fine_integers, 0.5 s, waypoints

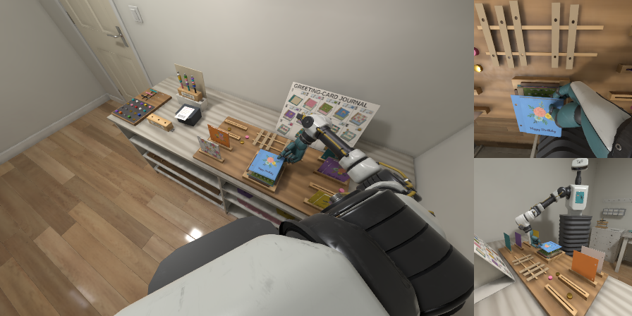R 361 -397 116, 5 92 -39, -3 -39 -92, 0, tips 19 56 116, 24 69 126, 7 68 126, -10 40 66, -21 39 59. Base. Head -25 55. Camera 56 -37 733, 52 -24 -82, -42 -91 0
36102,-39662,11636,-19693,580,-268,0,1901,5620,11643,2443,6884,12616,658,6813,12628,-982,4007,6607,-2116,3887,5937,0,0,0,-4376,9603

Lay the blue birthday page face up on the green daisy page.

36108,-39613,10389,-19690,620,-281,0,1998,6569,11050,2382,6298,12512,619,6464,12550,-990,4012,6620,-2095,3890,5985,-1,4,3,-4373,9599
